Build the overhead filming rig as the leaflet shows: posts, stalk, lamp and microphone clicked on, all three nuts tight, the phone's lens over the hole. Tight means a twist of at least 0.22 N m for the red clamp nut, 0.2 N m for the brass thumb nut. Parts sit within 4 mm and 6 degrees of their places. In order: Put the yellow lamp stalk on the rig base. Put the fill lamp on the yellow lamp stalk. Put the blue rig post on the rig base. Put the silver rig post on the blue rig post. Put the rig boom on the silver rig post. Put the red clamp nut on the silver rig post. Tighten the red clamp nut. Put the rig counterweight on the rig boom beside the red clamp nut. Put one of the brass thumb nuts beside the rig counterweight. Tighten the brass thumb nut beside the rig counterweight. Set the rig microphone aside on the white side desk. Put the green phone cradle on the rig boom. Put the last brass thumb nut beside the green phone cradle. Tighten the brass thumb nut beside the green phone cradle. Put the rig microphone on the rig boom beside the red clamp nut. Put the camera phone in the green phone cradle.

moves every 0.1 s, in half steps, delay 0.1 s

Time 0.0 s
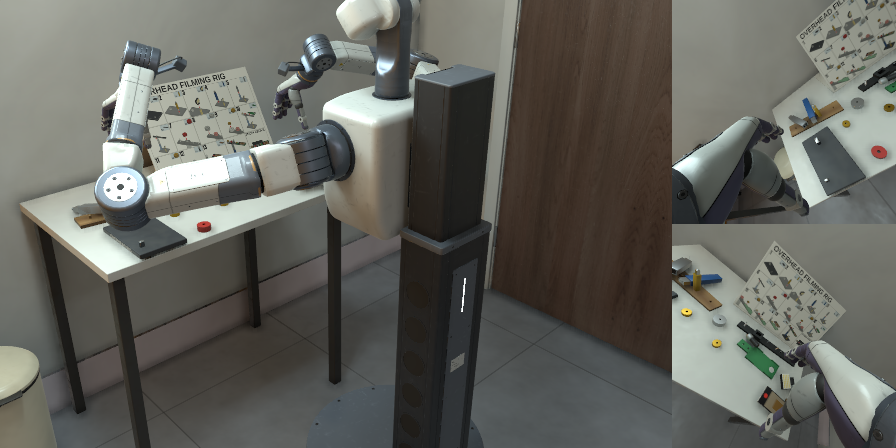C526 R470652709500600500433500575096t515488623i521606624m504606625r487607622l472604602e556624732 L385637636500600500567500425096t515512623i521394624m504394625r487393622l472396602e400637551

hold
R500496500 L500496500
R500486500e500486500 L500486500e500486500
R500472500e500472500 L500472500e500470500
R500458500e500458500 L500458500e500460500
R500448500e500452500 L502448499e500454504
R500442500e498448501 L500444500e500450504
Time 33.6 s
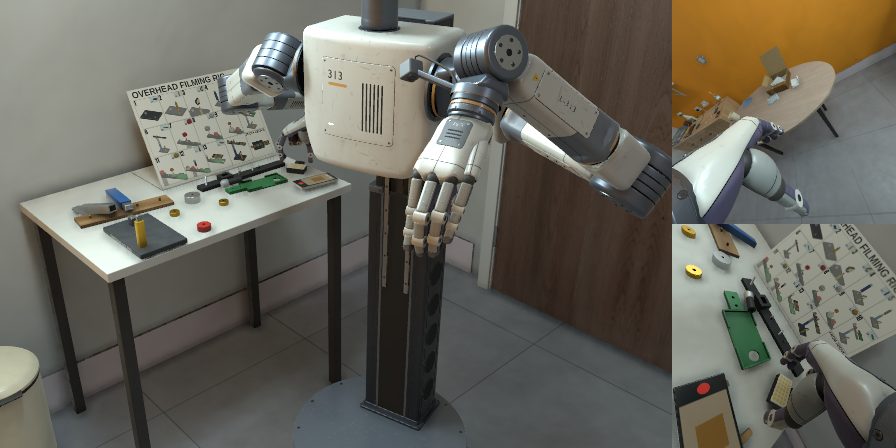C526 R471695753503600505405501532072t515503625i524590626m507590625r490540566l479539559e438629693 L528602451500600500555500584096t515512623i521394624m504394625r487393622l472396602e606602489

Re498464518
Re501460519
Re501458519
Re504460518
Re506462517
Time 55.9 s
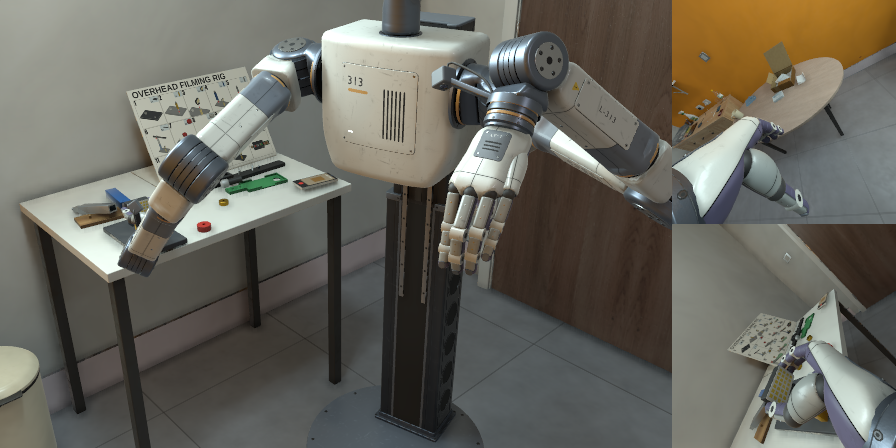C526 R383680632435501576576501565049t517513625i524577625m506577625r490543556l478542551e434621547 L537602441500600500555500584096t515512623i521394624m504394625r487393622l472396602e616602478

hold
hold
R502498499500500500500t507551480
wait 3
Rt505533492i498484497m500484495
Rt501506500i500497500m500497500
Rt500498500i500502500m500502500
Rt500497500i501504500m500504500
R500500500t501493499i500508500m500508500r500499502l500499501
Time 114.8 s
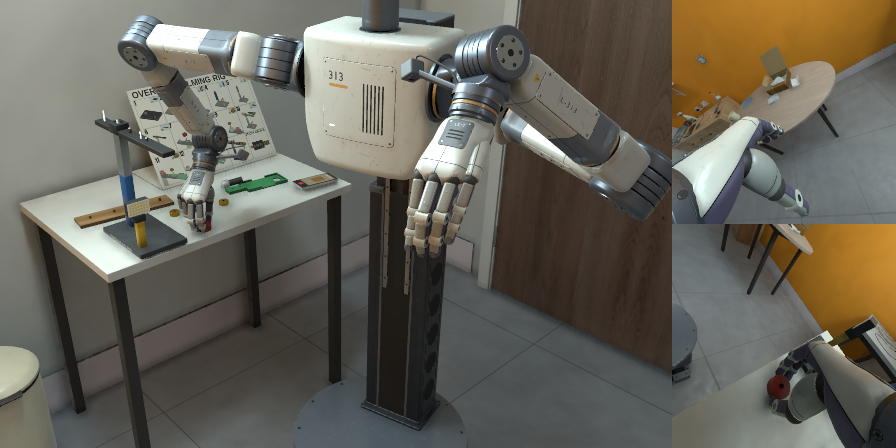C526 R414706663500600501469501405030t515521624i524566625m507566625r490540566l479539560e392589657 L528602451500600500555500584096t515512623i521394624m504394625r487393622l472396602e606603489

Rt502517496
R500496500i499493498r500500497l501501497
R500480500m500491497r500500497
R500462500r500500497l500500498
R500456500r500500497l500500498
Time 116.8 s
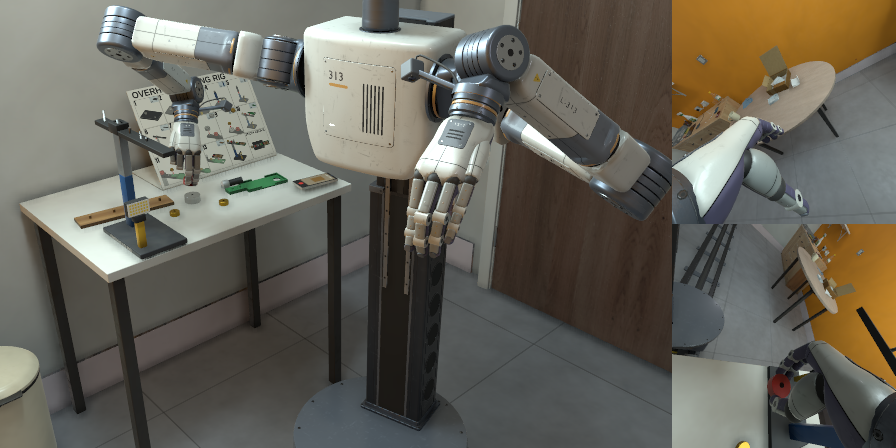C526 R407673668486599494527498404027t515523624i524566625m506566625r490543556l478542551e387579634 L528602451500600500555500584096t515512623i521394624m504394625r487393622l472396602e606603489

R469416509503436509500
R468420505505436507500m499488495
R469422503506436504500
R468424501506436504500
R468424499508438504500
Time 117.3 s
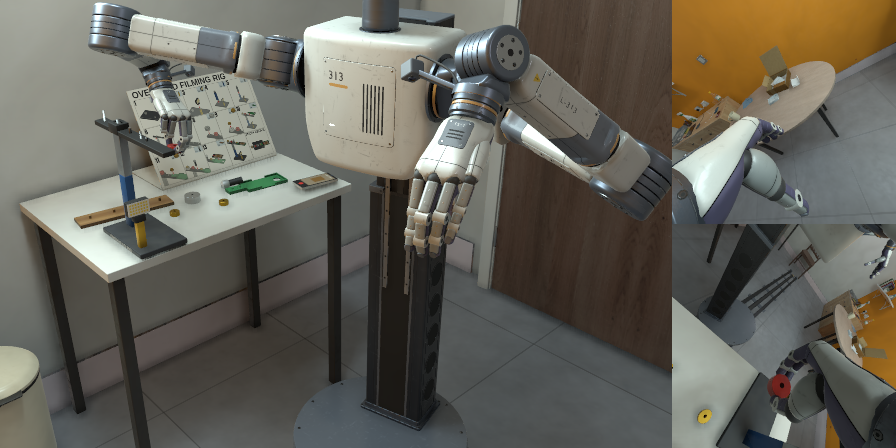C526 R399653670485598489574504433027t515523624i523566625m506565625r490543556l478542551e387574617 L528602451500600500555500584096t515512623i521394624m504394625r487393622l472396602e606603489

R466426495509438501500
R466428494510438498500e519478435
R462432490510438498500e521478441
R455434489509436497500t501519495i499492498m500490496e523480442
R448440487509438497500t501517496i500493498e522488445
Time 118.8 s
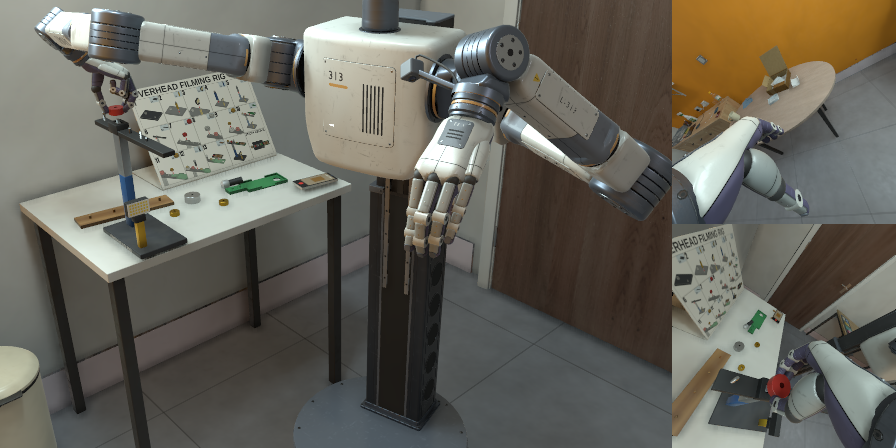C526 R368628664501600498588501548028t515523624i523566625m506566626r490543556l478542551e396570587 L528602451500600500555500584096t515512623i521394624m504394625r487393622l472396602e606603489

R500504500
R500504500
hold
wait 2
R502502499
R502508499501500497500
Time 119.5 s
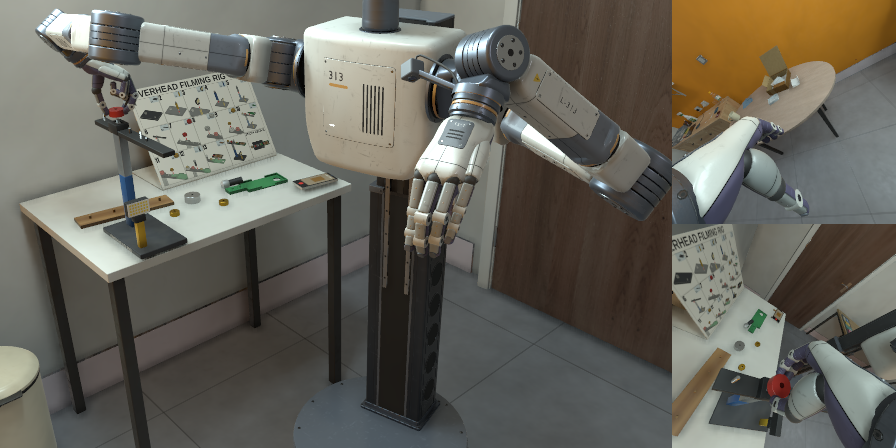C526 R368629664501600497588501547028t515523624i523566625m506566626r490543556l478542551e396571587 L528602451500600500555500584096t515512623i521394624m504394625r487393622l472396602e606603489

R501512497
R500512500
R500510500
R500508500
R500508500
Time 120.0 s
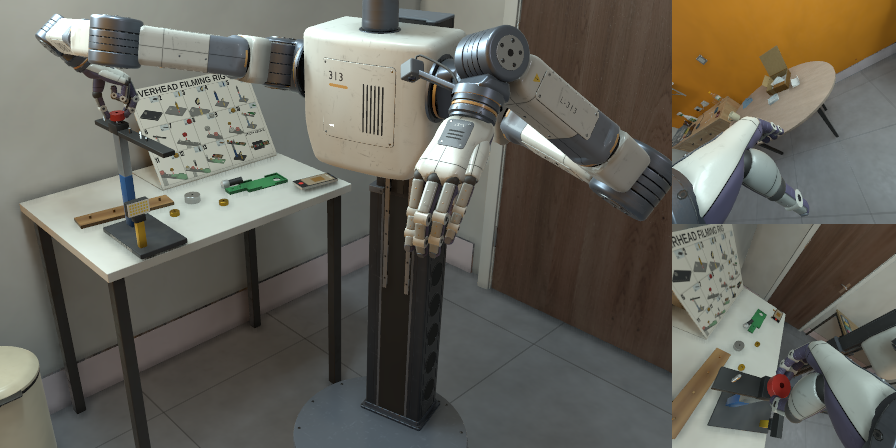C526 R368631664502600498588499547028t515523624i523566625m506566626r490543556l478542551e396573587 L528602451500600500555500584096t515512623i521394624m504394625r487393622l472396602e606603489

hold
Rt501517496m500490496
Rt501519495i499492498m500489495
Rt501522494i499491498m500488495
hold
R500500500503506501500t501520495i499492498
R502498499505514502500i499493498m499489496e499498503
R502498499505534502500t501519495
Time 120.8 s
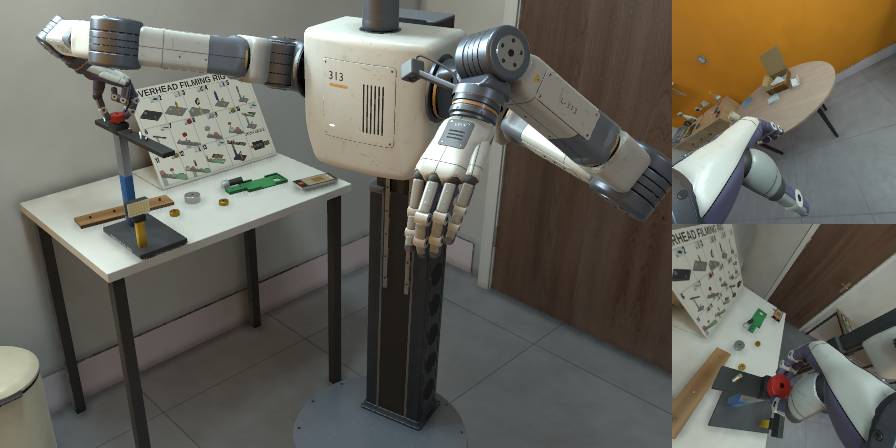C526 R368632664501600498589500546027t515523624i524565625m507565625r490543556l478542551e396574587 L528602451500600500555500584096t515512623i521394624m504394625r487393622l472396602e606603489

R501498497501556502500t501514497i499496499m499491497
R500498500500568500500e474508557
R500500500500570500500t501511498i499497499m500493497
R500500500500550500500t500505499i500498500m500497499
R502498499500528500500t500499500i500501500m500501500
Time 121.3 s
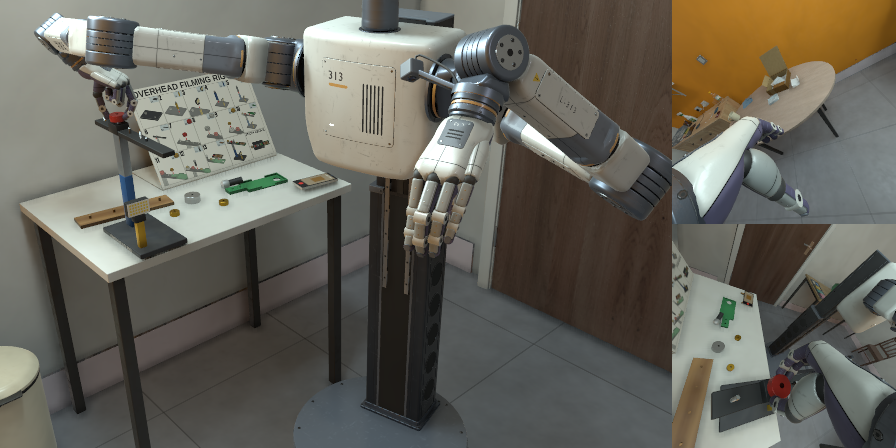C526 R368632664500600501600500503028t515523624i523566625m506566625r490543556l478542551e391575596 L528602451500600500555500584096t515512623i521394624m504394625r487393622l472396602e606603489

R499500498498512501500t500497500i500503500m500502500
Rt501496500i500505500m500504500
R500500500500468500500m500504500e509492478
R501500502500420500500t500499500i500504500m500505500r500499501l500500501
R499498498500388500500t500501500m500504500r500498504l500499504e540486411
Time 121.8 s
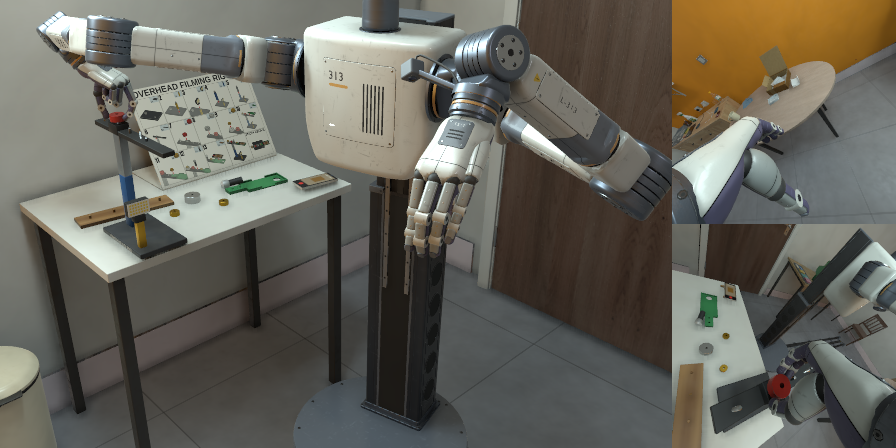C526 R368632664500600500600500496036t515519624i524570625m506570626r490543556l478542551e391575598 L528602451500600500555500584096t515512623i521394624m504394625r487393622l472396602e606603489

R501498497500380500500i500502500l500499503e552478404
R499498498502378499500r500499507l501498505e557468413
R501500502502376499500t500501500r500499505l500499503e561472418
R499498503502376499500r500500504l500500503
R500498500502380499500r500500502l500500502
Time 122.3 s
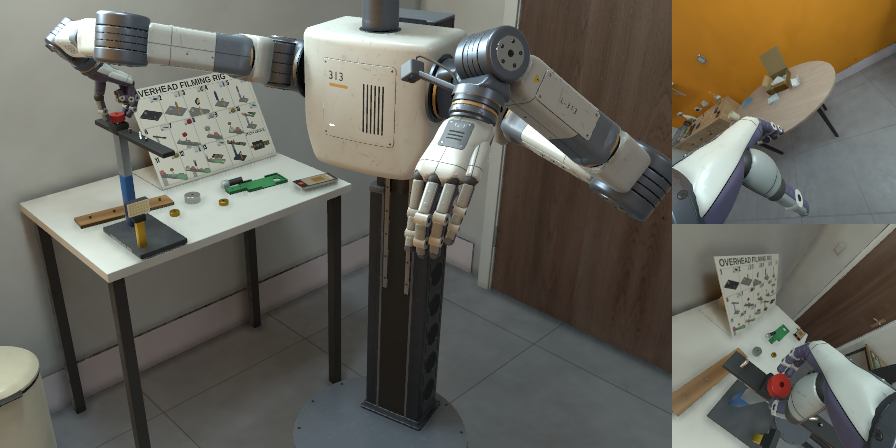C526 R368632664500600499558501582039t515519624i524573625m506574626r490541563l478540556e403569577 L528602451500600500555500584096t515512623i521394624m504394625r487393622l472396602e606603489

R499498498502386499500r500500502
R500498500503396501500e552354555
R501500502501404502500t500505500i500495500m500494500l501499502e549338603
R501500502501416502500r500500501
R501500504502426499500t500505500i500495500m500494500
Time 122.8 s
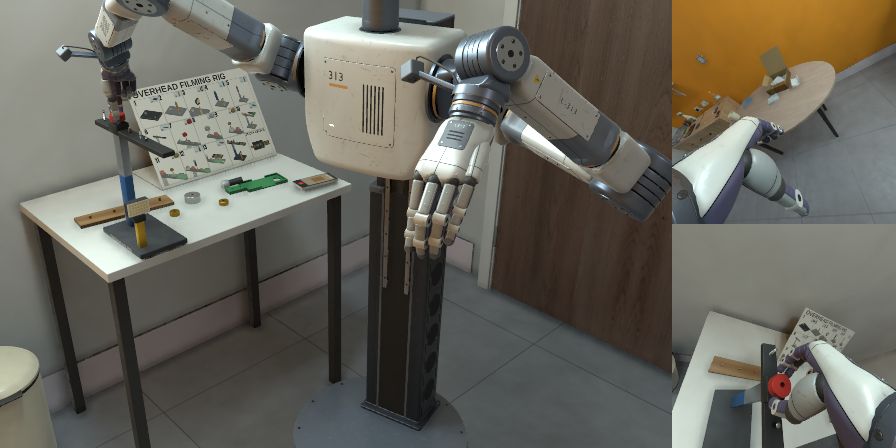C526 R368632663500600499468501595036t515521624i524572625m506573626r490540565l478539559e416541583 L528602451500600500555500584096t515512623i521394624m504394625r487393622l472396602e606603489

R500500500502434499500t500499500i500495500m500494500
R500500500500456500500i500495500m500499500
R500500500501484502500t499503499i500499500m500498499
R499502498500502500500t500511498i499498499m500497498r500500498l500501498
R500500496500508500500t500518496i499495498m500493497r500500497l501500497
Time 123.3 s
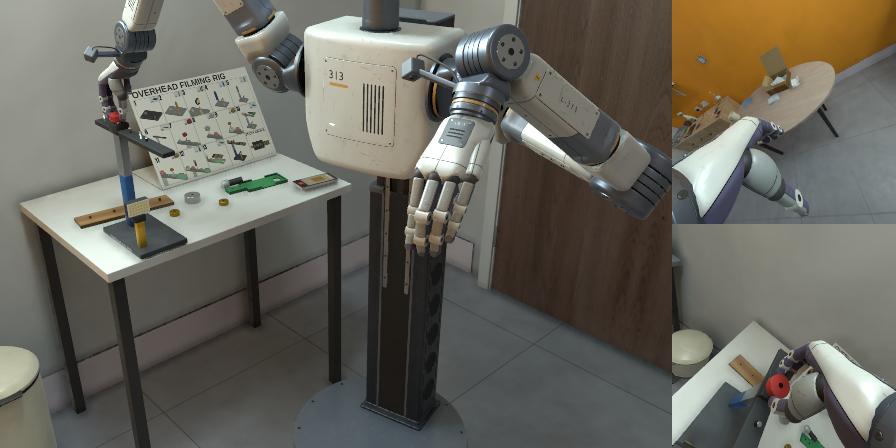C526 R368632664500600500429500571030t516521625i524567626m506567626r490540566l479539560e426520615 L529602452500600500555500584096t515512623i521394624m504394625r487393622l472396602e606603489

R499500498500526500500i499494498l501500497
R501500502500550500500i499493498m500492497r500500497l501500497
R500500500500564500500m499491497r500500497
R499500498500572500500t501517496i499492498m499491497l500500498e449656327
R500500500500576500500r500500497l500500498
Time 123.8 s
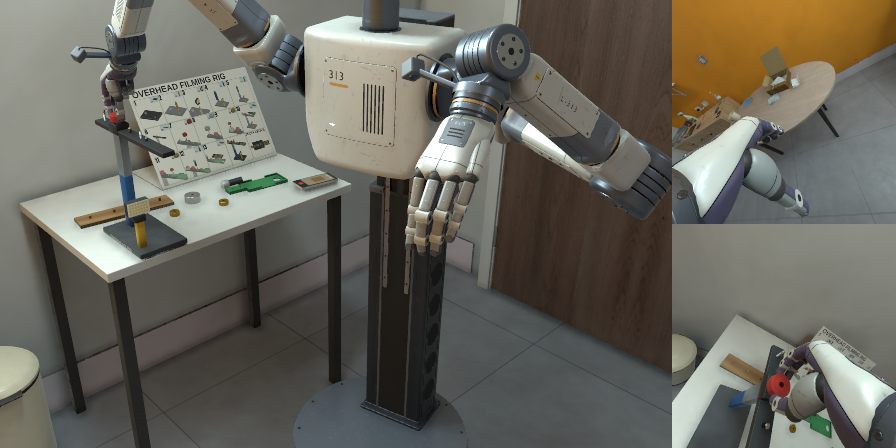C526 R368632664500600500453500588027t515524624i524567625m507567625r490540562l479539556e418533590 L528602451500600500555500584096t515512623i521394624m504394625r487393622l472396602e606603489

R501500502500580500500t502517496l500500498e460660410
R501500502500590500500r500500497l500501498
R503500501500604500500e453618494
R503500501500614500500
R503500501500618500500t503517496r499501498l500501499e439564559
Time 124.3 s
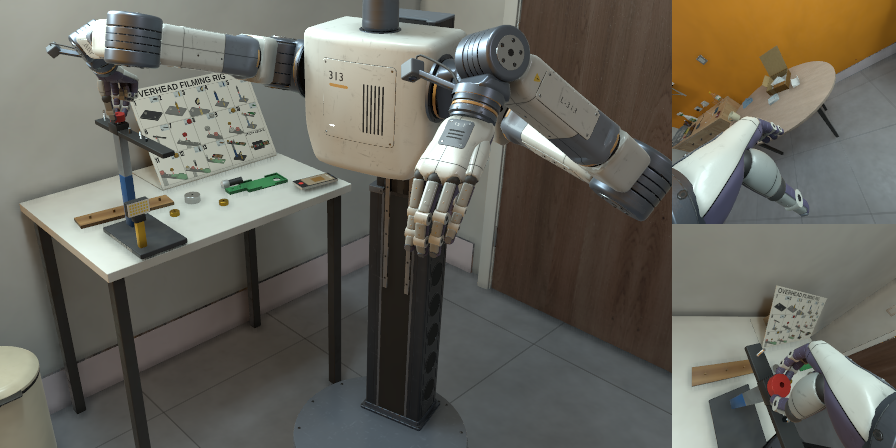C526 R368632664500600500525500597027t515524624i524567625m506567625r491540558l479540553e407571570 L528602451500600500555500584096t515512623i521394624m504394625r487393622l472396602e606603489

R503500501499618498500e440540575
R503500501497618499500e444510591
R503500501498616501500r500502499l500501499e451492597
R502500499498614501500e459482598
R502500499498586501500e475476575
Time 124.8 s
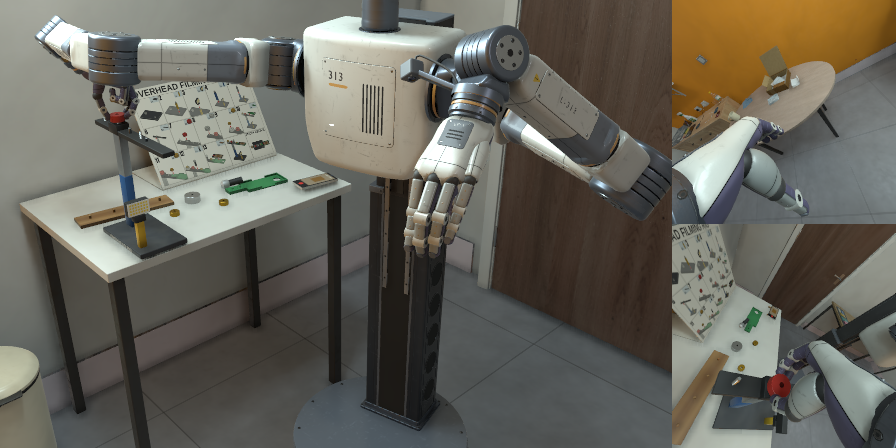C526 R368632664500600501595500531027t515524624i524566625m506567625r490541556l478541552e394580588 L528602451500600500555500584096t515512623i521394624m504394625r487393622l472396602e606603489

hold
R502500499498510501500
R502500499498502501500
hold
hold
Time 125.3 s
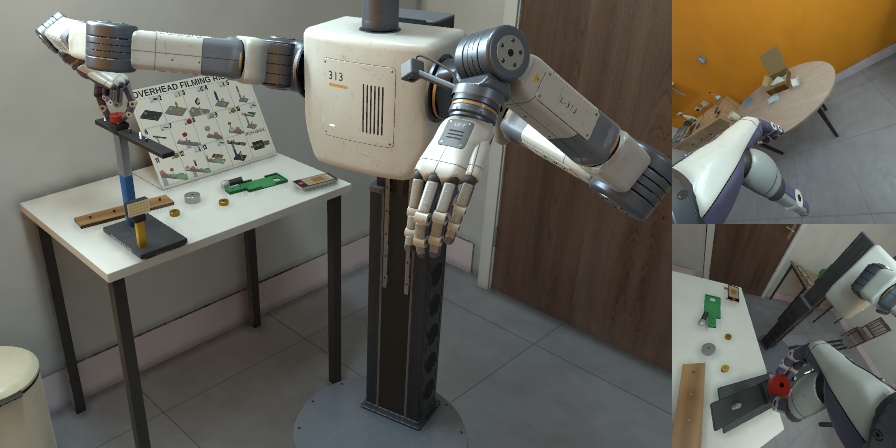C526 R368632663500600501600500493027t515524624i524566625m506566625r490543556l478542551e390577598 L528602451500600500555500584096t515512623i521394624m504394625r487393622l472396602e606603489

R500498500500502500500t502512498i499495499m500494498
R500498500500506500500t501503500i500499500m500499500e499488509
R500498500500508500500t500498500i500502500m500501500e502478510
R500500500500500500500t500497500i500504500m500503500e504476505
R500500500500458500500t500496500i500505500m500505500e514484469
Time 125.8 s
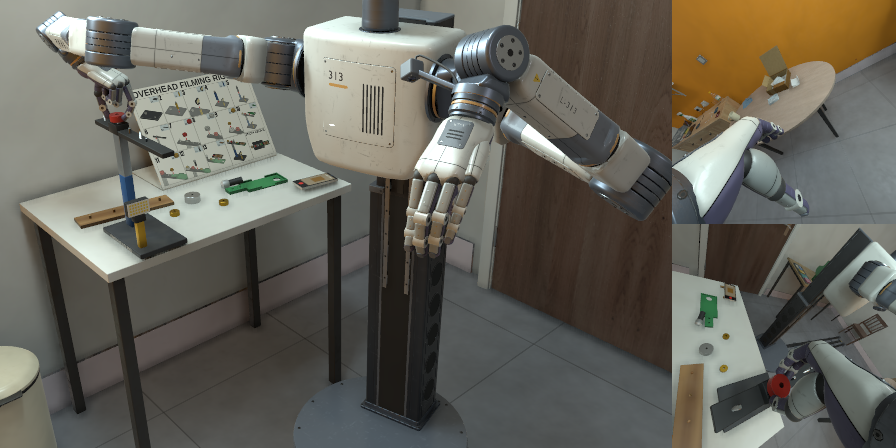C526 R368632663500600500599500489030t515523625i524567625m506568626r490543556l478542551e390575599 L528602451500600500555500584096t515512623i521394624m504394625r487393622l472396602e606603489

R500500500500412500500
R499498498500386500500t500499500i500503500m500504500r500498502l500499501
R501498497500380500500r500498506l501498505
R500498500500378500500r500500505l500499504e559476410
R501500502502378499500r500500503l500499503e563454428
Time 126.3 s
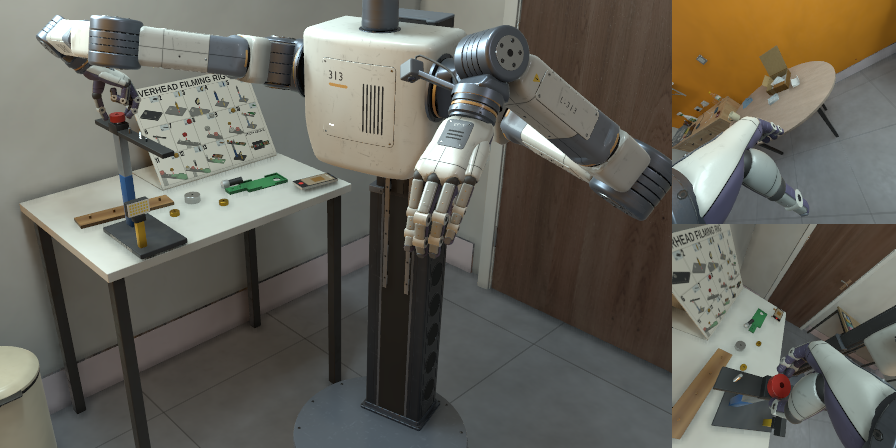C526 R368632664499600500584501555038t515520625i524573625m506573626r490541558l478541553e397573584 L528602451500600500555500584096t515512623i521394624m504394625r487393622l472396602e606603489

R500500500502378499500r500500502l501498503e565426450
R500500500502378499500r500500502
R500498500502386499500r500500502l501499503e558370523
R500498500503394501500t500502500i499499500m500498500r500499504l500501503
R500500500501404502500t500506500i499495500m500494500r500499503l500501502
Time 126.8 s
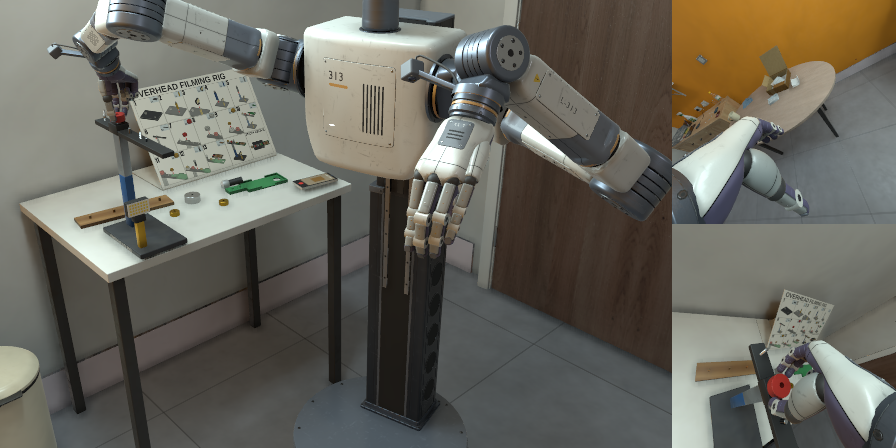C526 R368632664501600499497501600039t515520625i524573625m506574626r490541563l479538558e412552576 L528602451500600500555500584096t515512623i521394624m504394625r487393622l472396602e606603489

R501500502501414502500e551364650
R501500502500422500500t500505500i500495500m500494500
R500500500502440499500t499500500i500495500m500499500
Ri500495500
R500502500501494502500t499508498i500498499m500496498l500500499
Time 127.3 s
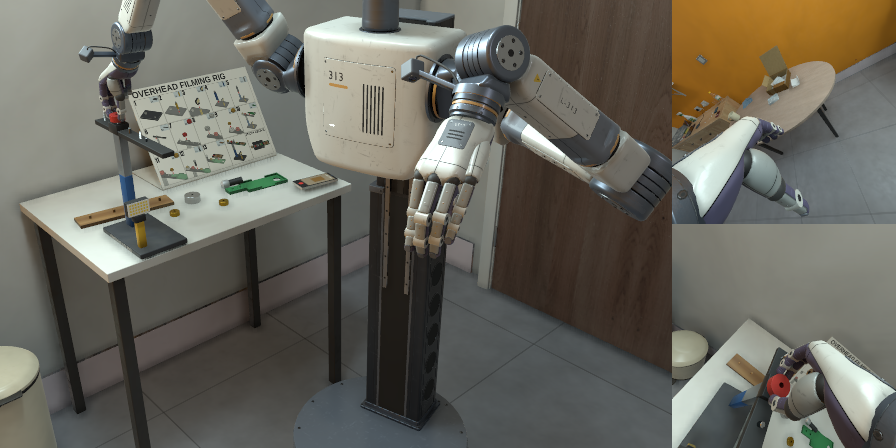C526 R368632664500600500432500573029t516523625i524568626m506568626r490540566l479539560e425521611 L528602451500600500555500584096t515512623i521394624m504394625r487393622l472396602e606603489

R499502498500506500500t500516496i499496498m500493497r500500497l500500497
R502500499500520500500t500513497i500498499m500495498l501500497
R501500502500542500500t500513497i499496499m500494498r500500497
R501500502500560500500t501513497i499495499r500500497l501501497e450600331
R499500498500570500500t500516496i499493498m500492497r500500497e448640325
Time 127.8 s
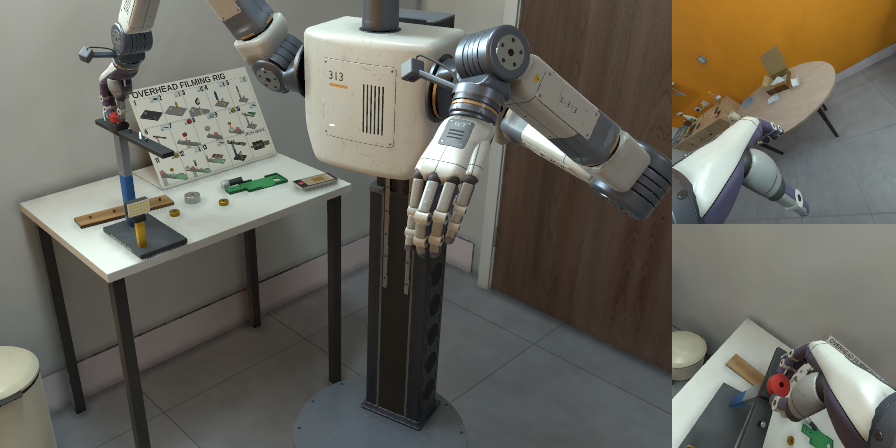C526 R368632664500600500440500580028t516524624i524568625m506567625r490540563l479539557e422525603 L528602451500600500555500584096t515512623i521394624m504394625r487393622l472396602e606603489

R500500500500576500500t501518495r500500497
R501500502500578500500i499492498m499491497r500500497l500500498e457662394
R501500502500586500500m499491497l500500498e458648439
R501500502500600500500r500501497l500500498e453626481
R501500502500612500500
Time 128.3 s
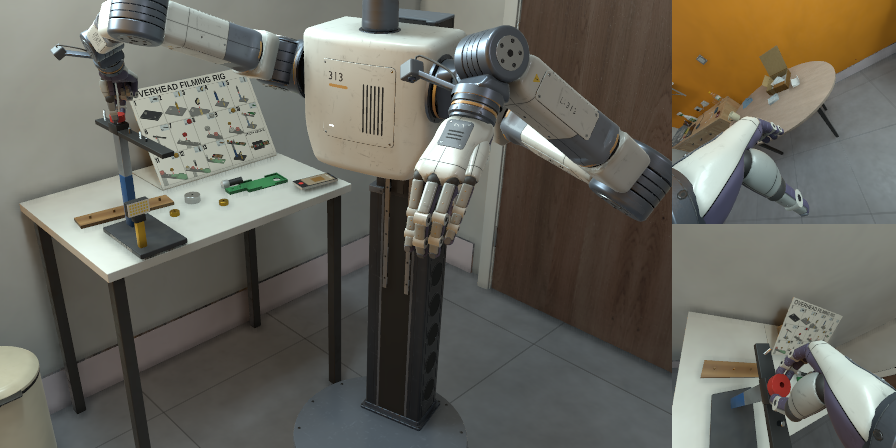C526 R368632664500600500501500600027t515525624i524567625m506567625r491540559l479540553e411561571 L528602451500600500555500584096t515512623i521394624m504394625r487393622l472396602e606603489

R501500502499618498500e441572547
R503500501499618498500r499501499l500501499e440534573
R503500501498616501500e443512587
R503500501498616501500e449504593
R503500501498616501500t503518496r500502499l500501499
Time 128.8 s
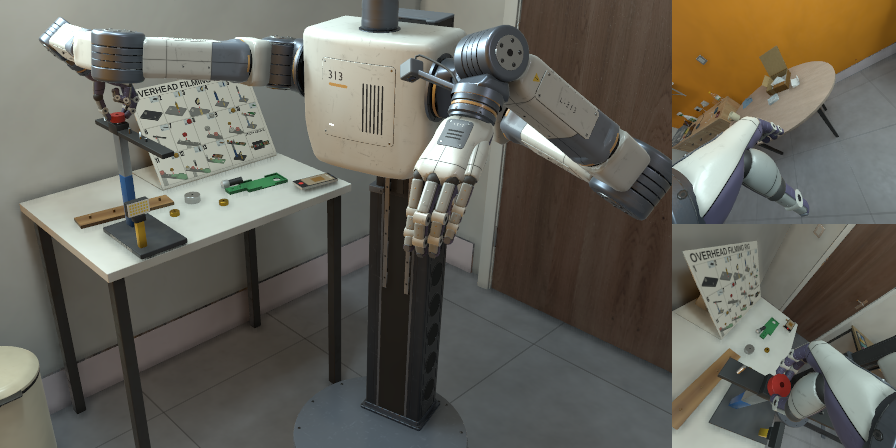C526 R368632664500600501584500554027t515525624i524567625m506567625r490541557l479541551e397578582 L528602451500600500555500584096t515512623i521394624m504394625r487393622l472396602e607603489

R502498499498598501500t501510498i499496499m500495498r500501500e466488587
R502498499498558501500t500501500i500499500m500499500r500499500l500499500
R502500499496526501500t500498500i500502500m500502500l500499501e495480527
R502500499498510501500t500496500i500504500m500504500r500499500
R500500500498484501500i500505500m500504500e506482493
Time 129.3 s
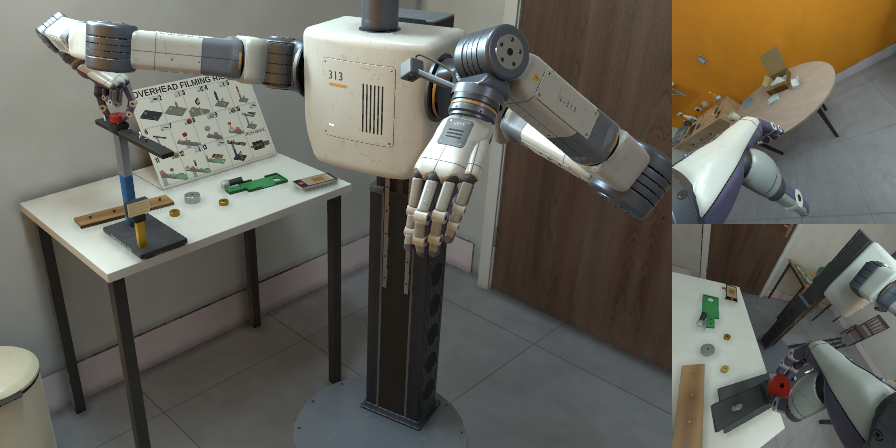C526 R368632664500600501599500490030t515523625i524568625m506568625r490541556l478541551e390577598 L528602451500600500555500584096t515512623i521394624m504394625r487393622l472396602e606603489

R498500501498438501500
R498500501498400501500m500502500r500500501l501500501e535484421
R499500498500382500500i500501500m500502500r500500504l500500503e546482406
R501498497502380499500l501499503
R502498499502378499500i500501500r500499506l501498504e561462418
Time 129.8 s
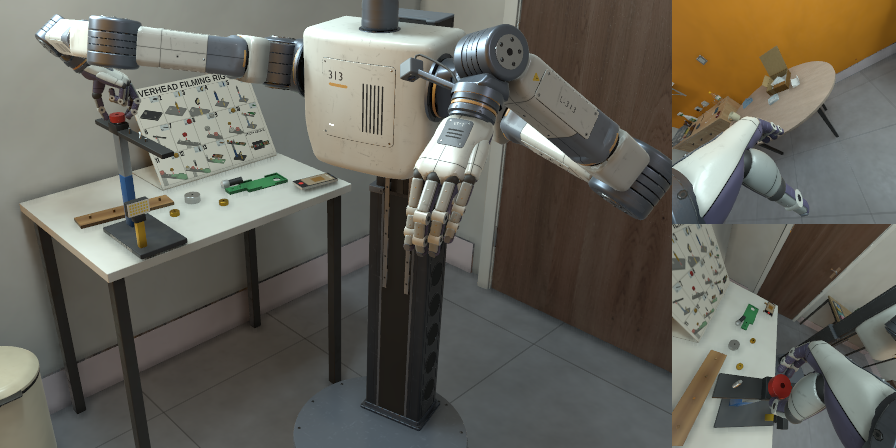C526 R368632664500600499590501544037t515520624i524572625m506573625r490541558l478541553e396573587 L528602451500600500555500584096t515512623i521394624m504394625r487393622l472396602e606603489

R501500502502376499500l501499505
R498500501500378500500r500500504
R500500500502384499500r500500502
R500498500503388501500r500500502l500500501e556362541
R500498500503398501500t500505500i500496500m500495500l500500501
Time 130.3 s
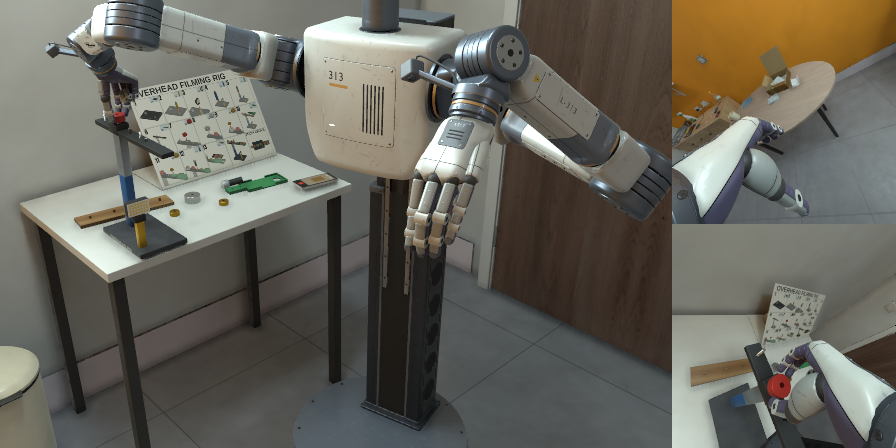C526 R368632664500600499508501600038t515520624i524573625m506574625r490540565l479539559e410558574 L528602451500600500555500584096t515512623i521394624m504394625r487393622l472396602e606603489

R501498502501410502500e549346633
R501500502500420500500t500505500i500496500m500495500
R501502502500426500500t499500500i500496500m500495500
R500502500500450500500i500495500m501500500
R500502500501478502500t499500500m500501500
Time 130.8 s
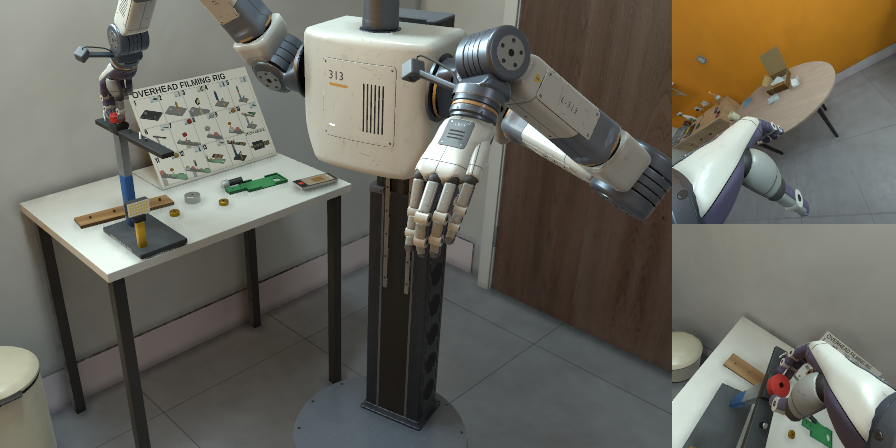C526 R368632664501600500437501577030t516523625i524569625m506568626r490540566l479539560e423523607 L528602451500600500555500584096t515512623i521394624m504394625r487393622l472396602e607603489

R499500498501500502500t500504499i499500500m500498499
R499500496500508500500t500512497i499498499m500494498r500500499l500500499
R499500498500526500500t501518495i499494498m500491497r500500497l501500497
R501500502500548500500t501516496
R500500500500566500500t502515497r500500497e448614319
